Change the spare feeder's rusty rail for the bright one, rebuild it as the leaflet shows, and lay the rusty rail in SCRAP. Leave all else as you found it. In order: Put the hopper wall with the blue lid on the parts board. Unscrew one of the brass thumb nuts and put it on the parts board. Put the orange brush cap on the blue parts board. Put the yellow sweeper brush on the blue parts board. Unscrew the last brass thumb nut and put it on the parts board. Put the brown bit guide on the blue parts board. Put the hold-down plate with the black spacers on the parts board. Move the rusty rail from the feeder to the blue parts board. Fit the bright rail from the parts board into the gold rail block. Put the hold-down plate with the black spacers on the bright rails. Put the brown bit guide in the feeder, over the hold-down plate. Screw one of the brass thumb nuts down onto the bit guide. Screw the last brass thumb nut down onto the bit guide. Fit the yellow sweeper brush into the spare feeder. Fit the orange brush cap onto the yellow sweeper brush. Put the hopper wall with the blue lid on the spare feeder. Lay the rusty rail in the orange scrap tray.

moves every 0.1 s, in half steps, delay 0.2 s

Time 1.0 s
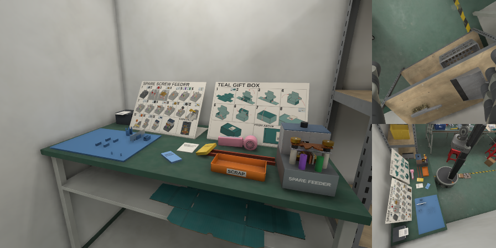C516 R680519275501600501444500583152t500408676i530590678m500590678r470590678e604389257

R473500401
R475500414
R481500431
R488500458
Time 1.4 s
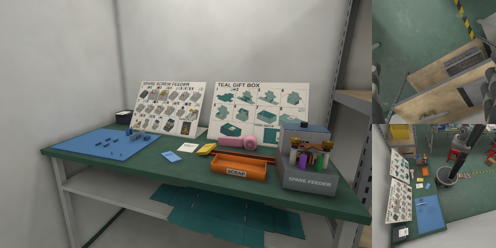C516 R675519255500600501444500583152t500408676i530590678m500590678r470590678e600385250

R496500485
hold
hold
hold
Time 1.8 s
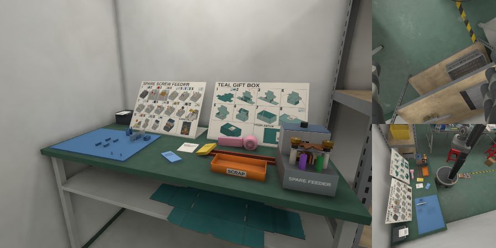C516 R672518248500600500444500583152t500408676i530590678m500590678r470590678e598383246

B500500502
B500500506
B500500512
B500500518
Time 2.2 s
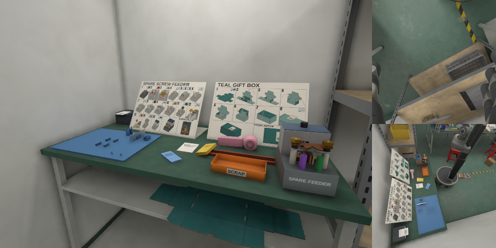C516 R672519248500600500444500583152t500408676i530590678m500590678r470590678e598384246

B500500524
B500500529
B500500535
R499500501 B500500540
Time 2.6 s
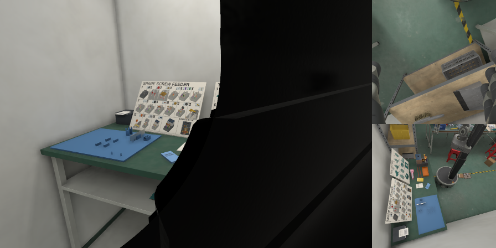C516 R671519256500600500439500579152t500408676i530590678m500590678r470590678e597384249

B500500545
B500500550
B500500555
B500500559
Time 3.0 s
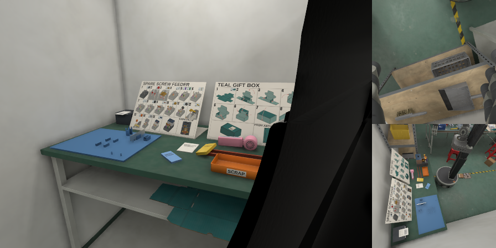C516 R665519275500600500427500569152t500408676i530590678m500590678r470590678e593384258

R500500503 B500500562
B500500566
B500500570
B500500573
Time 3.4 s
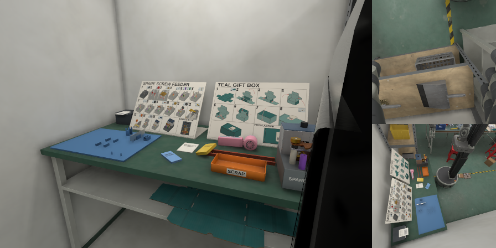C516 R653519299500600500416500554152t500408676i530590678m500590678r470590678e586384267

B500500576
B500500578
B500500580
B500500582
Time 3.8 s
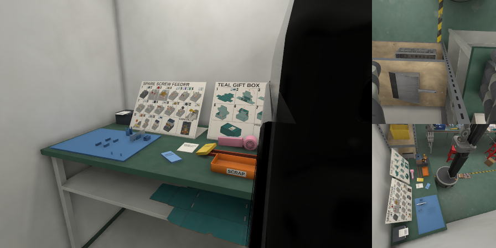C516 R636519320500600500406500535152t500408676i530590678m500590678r470590678e578384275

B500500583
B500500583
B500500584
B500500584
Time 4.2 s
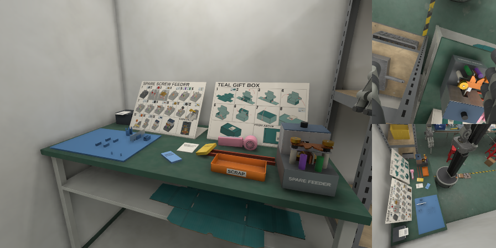C516 R609519341500600500401500511152t500408676i530590678m500590678r470590678e565384282

B500500583
B500500582
B500500581
B500500579
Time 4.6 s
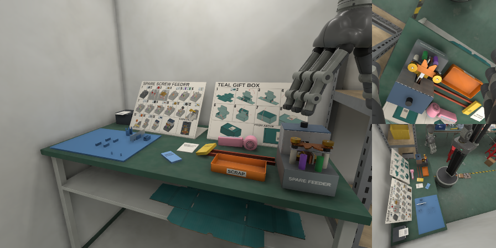C516 R574519355500600500402500482152t500408676i530590678m500590678r470590678e546384287

B500500577
B500500575
B500500571
B500500568
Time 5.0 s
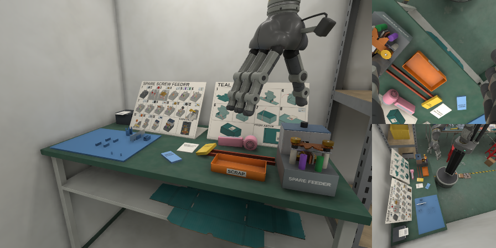C516 R542519359500600500409500459152t500408676i530590678m500590678r470590678e532384286

B500500564
B500500560
B500500556
B500500552
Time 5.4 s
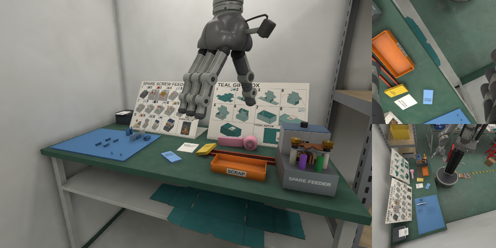C516 R519519357500600500418500443152t500408676i530590678m500590678r470590678e523384284

B500500547
R503500500 B500500541
B500500536
B500500531
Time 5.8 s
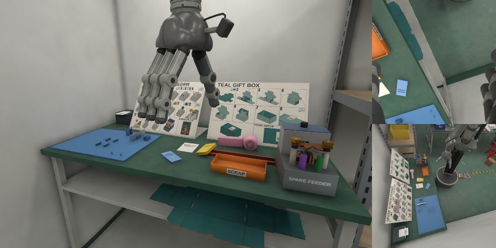C516 R497519351500600500429500430152t500408676i530590678m500590678r470590678e512384279

B500500526
B500500520
B500500514
R501500501 B500500508
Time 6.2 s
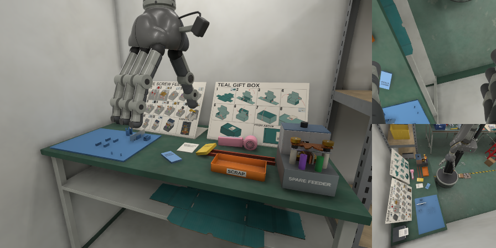C516 R488519348500600500434500425152t500408676i530590678m500590678r470590678e509384277

B501500503
B505500501
R500500500 B513500501
B521500501
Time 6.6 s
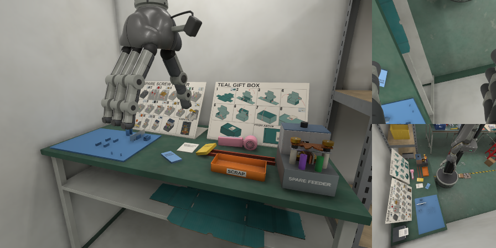C516 R485518347500600500436500423152t500408676i530590678m500590678r470590678e506384277

B529500502
B536500504
B543500505
B548500506
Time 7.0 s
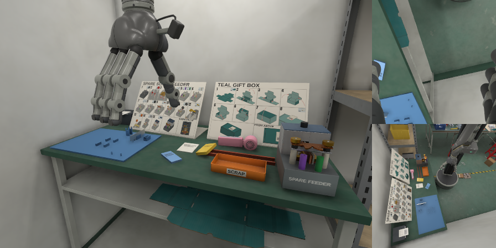C516 R474518354500600500436500423152t500408676i530590678m500590678r470590678e497384284

B554500507
B559501507
B563501508
B566500506
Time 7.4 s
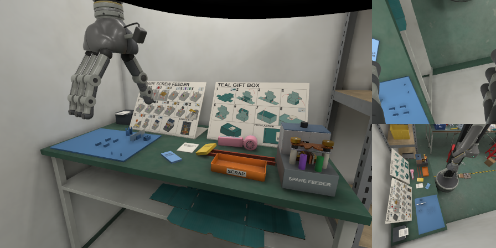C516 R454518368500600500438500421152t500408676i530590678m500590678r470590678e477384298

B568500506
B569501509
B569501509
B569500507
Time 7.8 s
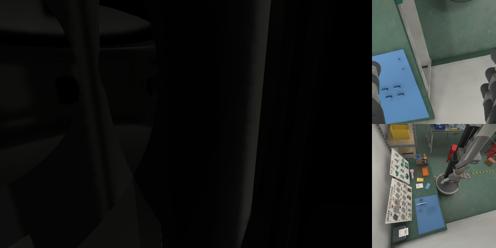C516 R431519383500600500440500420152t500408676i530590678m500590678r470590678e459384312

B567500507
B564501508
B560501507
B556500505
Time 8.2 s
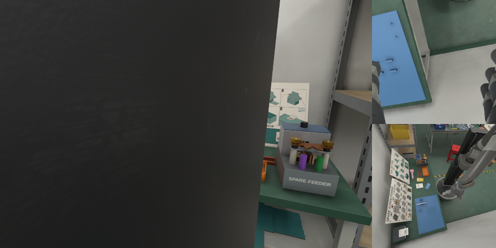C516 R403519400500600500442500419152t500408676i530590678m500590678r470590678e433384329

B551500505
B545500506
B539500505
B531500504
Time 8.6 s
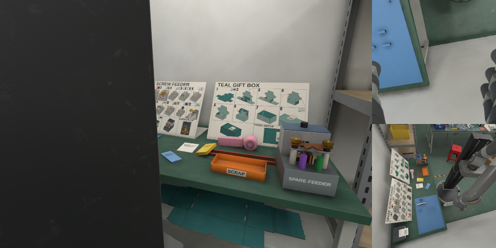C516 R381519412500600500443500418152t500408676i530590678m500590678r470590678e412384343

B524500503
B516500502
B508500501
B502500498
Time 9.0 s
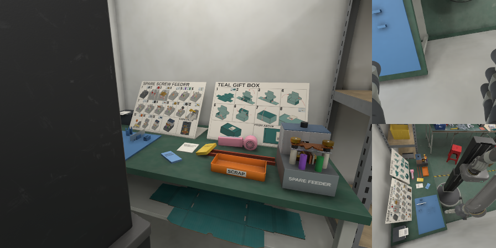C516 R369519419500600500444500417152t500408676i530590678m500590678r470590678e398384351

B500500492
B499500485
B499500477
R501500501 B500500470
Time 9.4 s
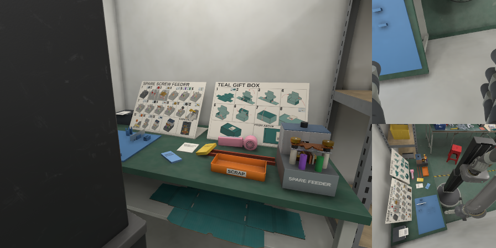C516 R370519420500600500443500418152t500408676i530590678m500590678r470590678e398384352

B500500464
R501500501 B500500457
B500500451
B500500445
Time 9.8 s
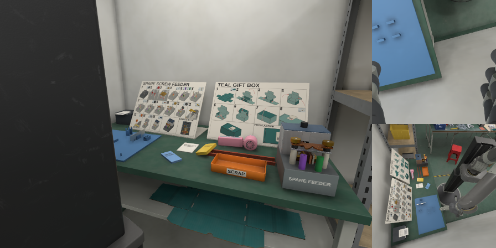C516 R382519426500600500435500424152t500408676i530590678m500590678r470590678e402384355

B500500440
B500500436
B500500432
B500500428
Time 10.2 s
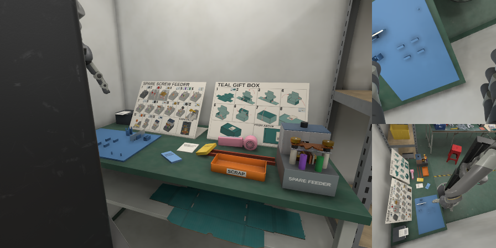C516 R407519435500600500421500439152t500408676i530590678m500590678r470590678e414384361

R503500500 B500500424
B500500421
B500500420
B500500419
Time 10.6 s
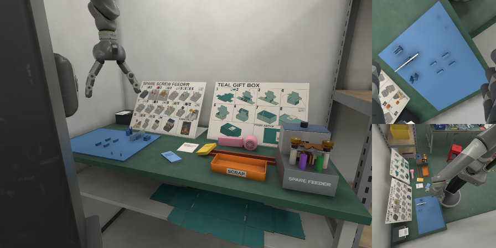C516 R434519438500600500410500456152t500408676i530590678m500590678r470590678e424384365

B500500418
B500500418
B500500419
B500500421
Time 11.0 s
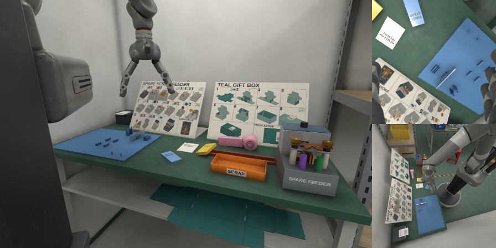C516 R472519434500600500401500483152t500408676i530590678m500590678r470590678e443384366

B500500423
B500500425
B500500429
B500500433
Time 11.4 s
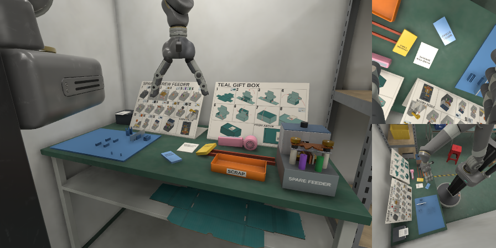C516 R498519423500600500400500504152t500408676i530590678m500590678r470590678e453384364

B500500438
R499500501 B500500442
B500500448
B500500454
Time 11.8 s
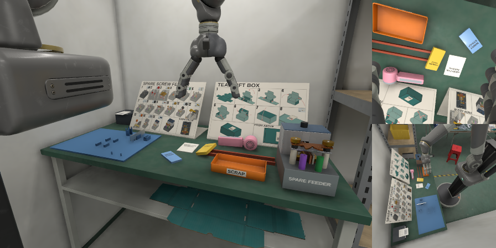C516 R520519408500600500403500524152t500408676i530590678m500590678r470590678e465384359

B500500461
B500500467
R499500501 B500500474
B500500481
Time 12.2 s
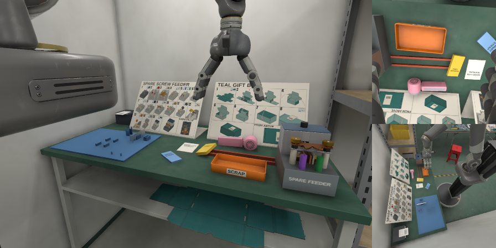C516 R533519396500600500407500537152t500408676i530590678m500590678r470590678e473384354

B500500488
R497498500
hold
hold
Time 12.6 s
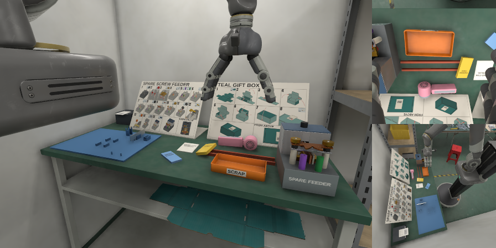C516 R538519391500600500409500542152t500408676i530590678m500590678r470590678e475384352

hold
hold
R524506501500498500500
R554512502500496500500
R579518504500494500500
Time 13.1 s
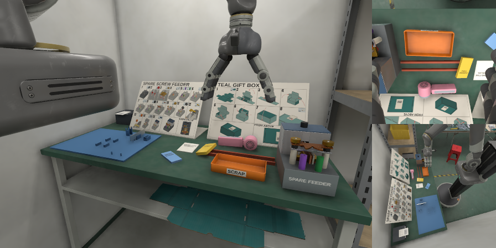C516 R538519391500600500409500541152t500408676i530590678m500590678r470590678e477384353

R596522504500494500500
R602524504500494500500
R602524504501494499500
R603526505501494499500
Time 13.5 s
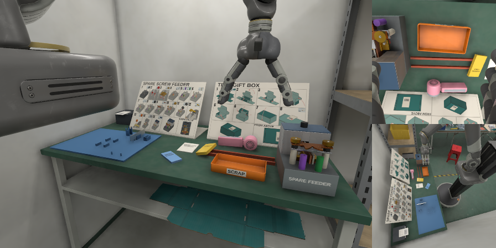C516 R554522392500600500407500538152t500408676i530590678m500590678r470590678e486390356

R603528503
R600528503
R592528503
R569522503e540552511
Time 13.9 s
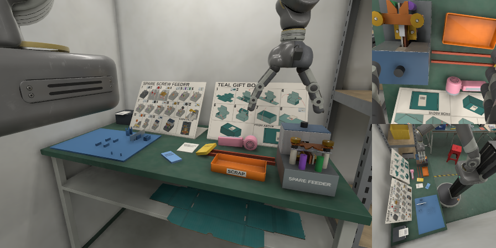C516 R577528393499600500406499534152t500408676i530590678m500590678r470590678e503404360

R545514502
R523504502
R507500501
hold
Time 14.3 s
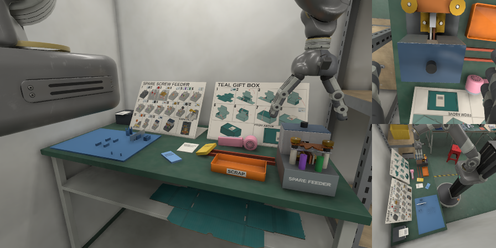C516 R593533393499600500406499534152t500408676i530590678m500590678r470590678e513417361

hold
R499518501t500504500i500496500m500496500r500496500
R500538503500498500500t500505500i500495500m500495500r500495500
R500550503
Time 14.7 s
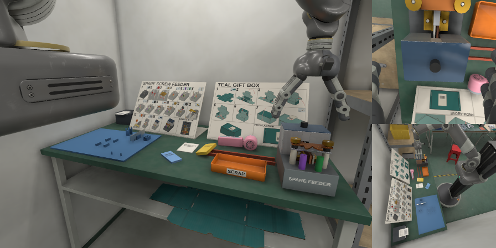C516 R593533393500600500406500534152t500408676i530590678m500590678r470590678e513417362

R500552503t500504500i500496500m500496500r500496500
R499544501t500503500i500496500m500496500r500496500
R500532500t500503500i500496500m500496500r500496500
R500516500i500501500m500501500r500501500
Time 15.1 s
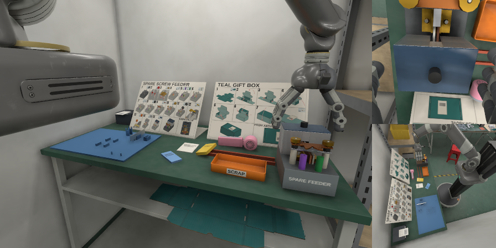C516 R593544394499600500406499534147t500414676i530584678m500584679r470584679e517423363

Rt500509502i500496501m500496501r500496501
Rt500501499i500499499m500499499r500499499
Rt500510502i500494501m500494501r500494501
R501500499t500499498i500500499m500500499r500500499
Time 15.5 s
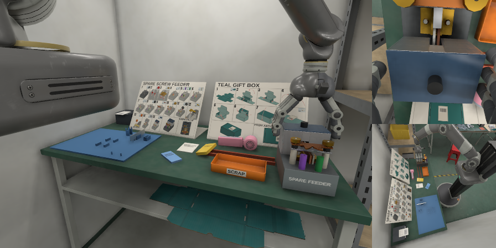C516 R593548394500600500406500534139t500419677i530581679m500581679r470581679e517424363

Rt500501499i500496500m500496500r500496500
Rt500500498i500497499m500497499r500497499
Rt500502499i500496499m500496499r500496499
Rt500503500i500496500m500496500r500496500
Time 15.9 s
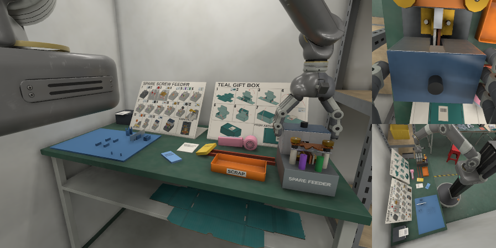C516 R594548394500600500406500534132t500421676i530577679m500577679r470577679e517424363

Rt500503500i500495500m500495500r500495500
Rt500503500i500495500m500495500r500495500
Rt500504500i500495500m500495500r500495500
Ri500501500m500501500r500501500
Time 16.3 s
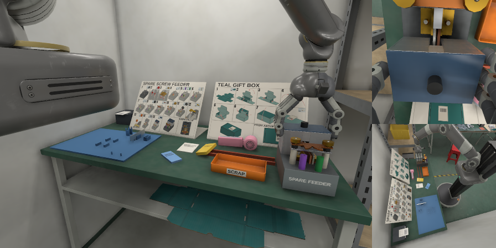C516 R593548394500600500406500534125t500424676i530572678m500572678r470572678e517424363

Rt500503500
Rt500502501i500497501m500497501r500497501
Rt500507502i500493501m500493501r500493501
Rt500513502i500489501m500489501r500489501
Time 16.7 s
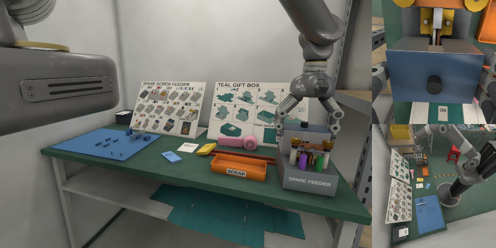C516 R593548394500600500406500533122t500427676i530572678m500572678r470572678e517424363

Rt500514502
R501496499t500514501i500490501m500490501r500490501
R501482499i500491501m500491501r500491501
R501466499
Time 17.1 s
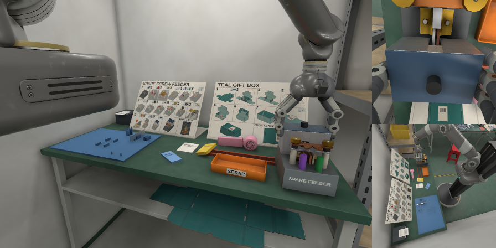C516 R593548394500600500406500533118t500428677i530570678m500570678r470570678e517424363

R501448499500500497500
R500434500
R494414503
R487404507
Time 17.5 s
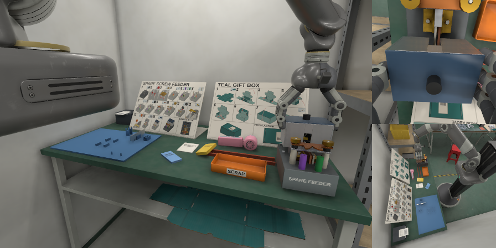C516 R594537394501600500406501534118t500428677i530569678m500569678r470569678e514418362

R458428520e456454505
R426464537e448456516
R406488551e445458519
R399496555e445462519
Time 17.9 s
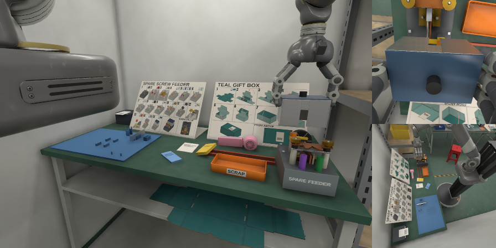C516 R587523397501600500406501534118t500428677i530569678m500569678r470569678e508410361

R395502554e445468519
R396502555e448474519
R399502558500502503500e449478521
R401502560
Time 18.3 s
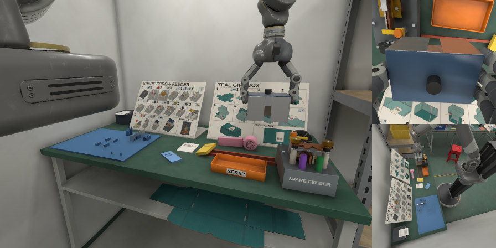C516 R562523411501600500406501534118t500428677i530569678m500569678r470569678e492399366

R401502560
R398502560
R399502561
R399502561
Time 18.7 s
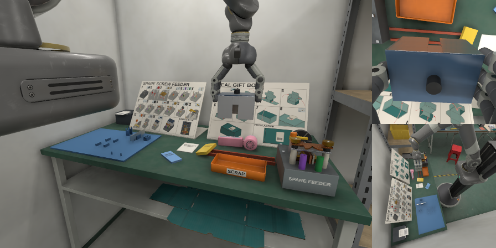C516 R543524423500600500406500535118t500428677i530569678m500569678r470569678e484397370

R399504561
R401502560500502500500
R401502560e450502526
R401502560
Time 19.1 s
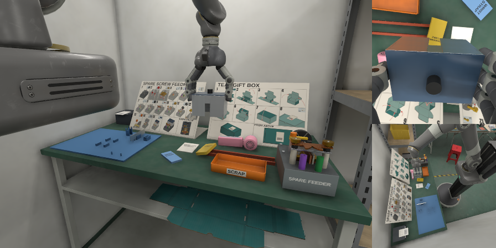C516 R520525437500600500406500535118t500428677i530569678m500569678r470569678e474395374

R399502558
R401502560501502501500
R401504560
R401504560
